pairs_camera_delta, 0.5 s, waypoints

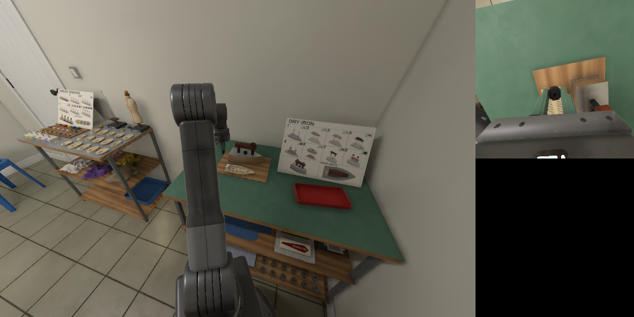R -87 -40 877, 0 80 60, 38 -55 74, 23. Camera 603, 0 -80 -60

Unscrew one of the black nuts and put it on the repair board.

position x=-11 y=+71 z=+43 rotation rx=-0.4 ry=+10.0 rz=+7.3 grip=-23
